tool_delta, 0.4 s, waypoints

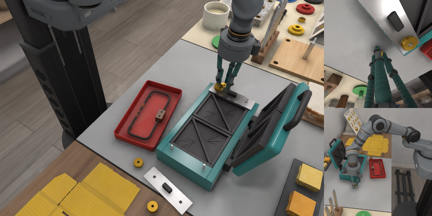R 225 623 634, 0 100 0, -59 0 -81, 25. Base. Camera 647, 1 77 64, 100 -1 0

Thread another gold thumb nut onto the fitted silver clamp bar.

R499500441500501429491
